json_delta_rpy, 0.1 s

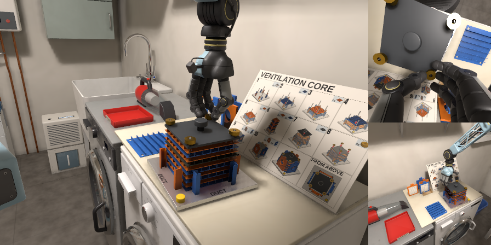R 661 -140 179, 0 0 -100, 13 99 0, 20, tips 0 -19 175, 30 14 176, 0 24 179, -30 13 176. Base. Camera 92 -519 402, 71 60 -36, 65 -76 3

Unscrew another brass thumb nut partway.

{"arm": {"position": {"x": 0.8, "y": 0.2, "z": 0.1}, "rotation": {"roll": 0.0, "pitch": 0.0, "yaw": 10.2}, "grip": 0.03}}
